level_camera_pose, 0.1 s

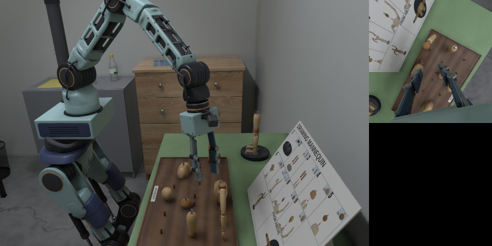R 46 469 760, 10 99 -13, -78 0 -63, 52. Base. Camera 630, -2 38 92, 100 4 0
R511617440510599487422500437052 B500500500

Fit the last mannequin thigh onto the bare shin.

R505620429511599487423500436051
